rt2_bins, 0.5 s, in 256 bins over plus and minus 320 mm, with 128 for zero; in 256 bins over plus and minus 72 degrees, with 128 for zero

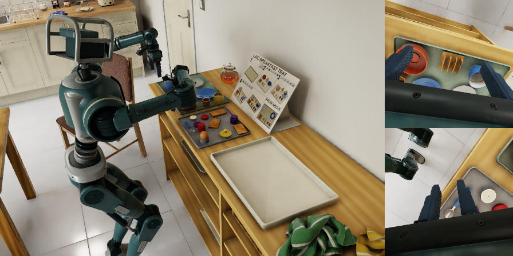R 416 57 121, -18 19 -97, 70 71 1, 27. L 420 332 215, 0 0 -100, -1 100 0, 110. Base. Camera -66 -1384 976, 31 78 -55, 91 -41 -6

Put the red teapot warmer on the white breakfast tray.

0 128 128 128 128 128 128 193 128 128 128 128 128 128 0 144 158 127
